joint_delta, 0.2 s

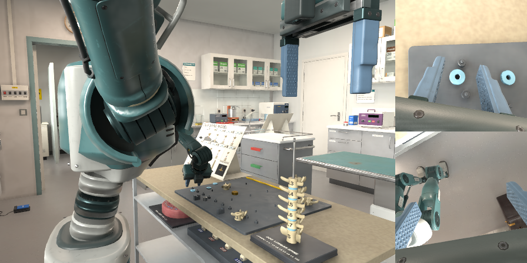R joints 28 121 3 118 -49 104 -155, 257 -384 1255, 0 0 -100, 0 -100 0, 110. L joints 87 64 -126 120 -134 98 154, 339 435 894, 4 71 -71, 100 -6 0, 42. Torso joints 452. Base. Camera -1 -672 1233, 31 95 -10, 95 -31 -1

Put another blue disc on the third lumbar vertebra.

L498499500499499499501497 B500500500
